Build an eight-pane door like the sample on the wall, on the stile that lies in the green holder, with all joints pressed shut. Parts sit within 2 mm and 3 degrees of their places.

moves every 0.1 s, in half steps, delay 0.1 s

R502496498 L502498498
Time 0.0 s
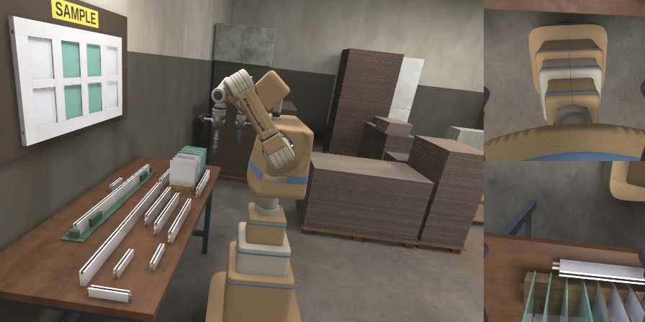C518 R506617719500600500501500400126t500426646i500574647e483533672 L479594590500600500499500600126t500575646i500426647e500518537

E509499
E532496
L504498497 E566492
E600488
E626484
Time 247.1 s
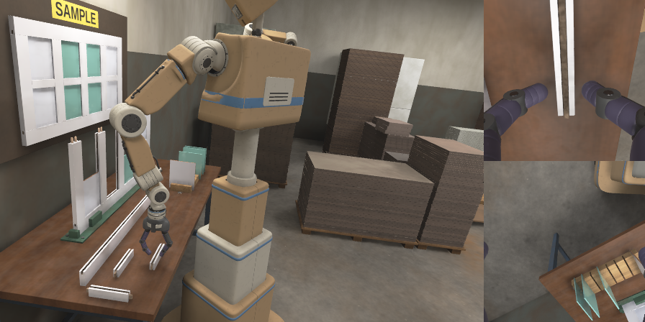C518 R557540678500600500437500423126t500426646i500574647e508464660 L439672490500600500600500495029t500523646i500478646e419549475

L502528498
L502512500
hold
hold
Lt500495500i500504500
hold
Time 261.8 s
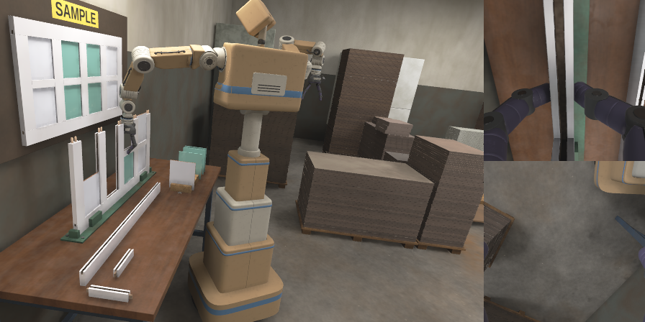C518 R616540752500600500409500458126t500426646i500574647e565464757 L361624630497600501600503494011t500513645i500485645e389508610

L504508499
hold
L504500499
hold
hold
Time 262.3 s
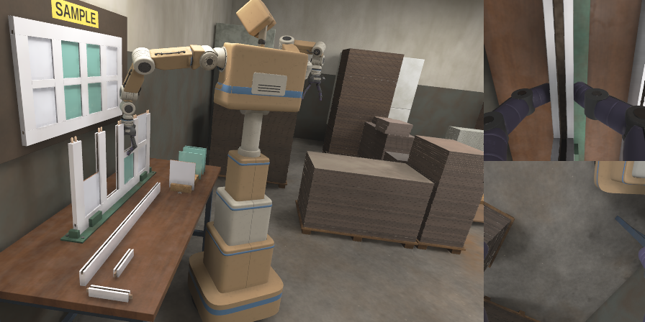C518 R616540752500600500409500458126t500426646i500574647e565464757 L362626630496600501600504494011t500513645i500485645e389509610

L502498499
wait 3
Lt500477488i500537476
Lt500491496i500516493
Lt500501500i500499500
Lt500503500i500497500
Lt500504500i500496500
Li500497500
Lt500502500
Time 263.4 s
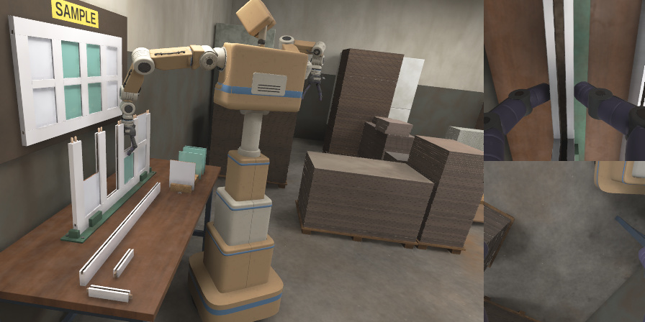C518 R616540752500600500409500458126t500426646i500574647e565464757 L361626630496600501600504494018t500516645i500482646e389509610

Lt500503500i500498500
L504494499t500503501i500498501
L504484499t500503501
L502472499t500502501
L502446499t500502500i500499500
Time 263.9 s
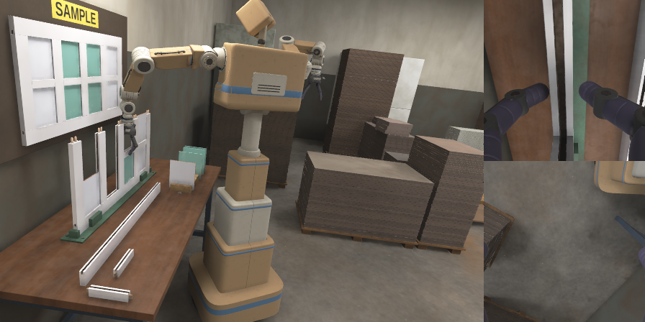C518 R616540752500600500409500458126t500426646i500574647e565464757 L362624630496600501600504493026t500521646i500479647e389508610

L504422499t500501500
L503406497
L504400499
L502400499
L502402499
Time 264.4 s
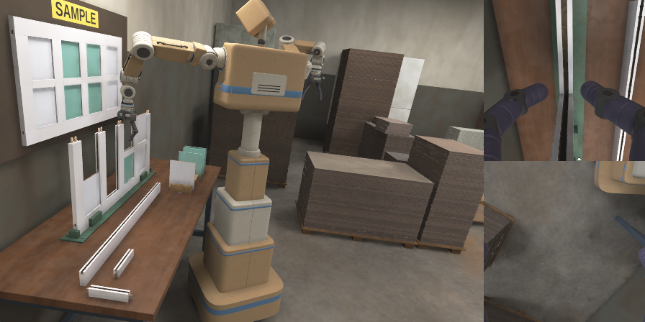C518 R616540752500600500409500458126t500426646i500574647e565464757 L362603631496600501600504493028t500522646i500478646e390493605

L502402499
L503404497
L508410498
L511422497499504498500t500496500i500504500
L525454494499510498500i500505500
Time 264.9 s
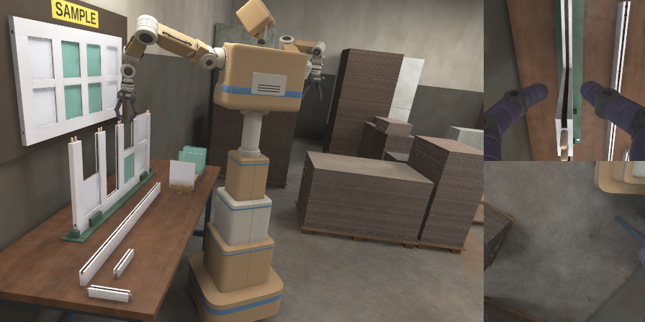C518 R616540752500600500409500458126t500426646i500574647e565464757 L362580630496600501600504493028t500522646i500478646e396477600

L541490492500516500500t500496500
L561532488500526500500t500496500i500505500
L578560481500536500500t500497499i500505498
L589578475499544498500t500487495i500519492
L593582470500548500500t500497499i500506498
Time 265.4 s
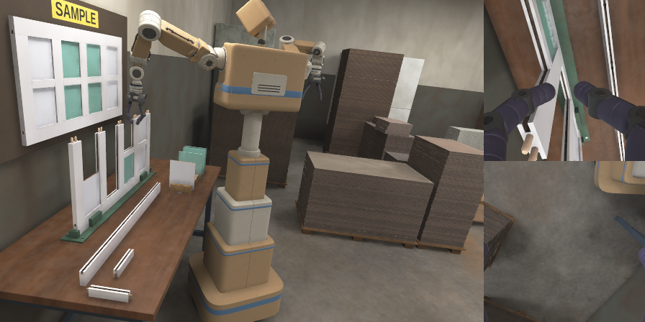C518 R616540752500600500409500458126t500426646i500574647e565464757 L376585627496600501596504471013t500515645i500486645e399473597

L583574471502546499500t500489496i500516494
L570560477502538499500t500506503i500491504
L563552481500534500500i500491504
L564552489500536500500
L571558512500542500500
